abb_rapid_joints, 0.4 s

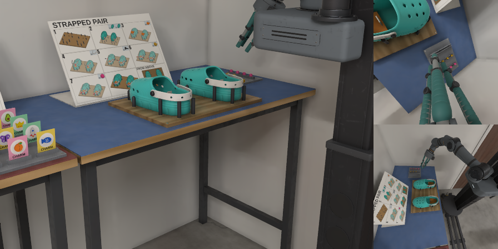R joints -29 89 73 47 -123 -74 11, 588 -295 163, 48 22 -85, 80 30 52, 29. Torso joints 871. Base. Camera -588 1031 449, 71 -63 -32, -66 -75 0
MoveAbsJ [-29.1,89.4,72.8,47.1,-123.3,-73.8,11.1], vmax, fine, tool0;
g_MoveTo 28.7;
Set_torso [870.9];
Set_base [0.0,0.0,0.0];

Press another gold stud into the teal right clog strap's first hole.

MoveAbsJ [-20.5,78.5,71.7,50.1,-123.3,-63.3,42.7], vmax, fine, tool0;
Set_torso [866.2];
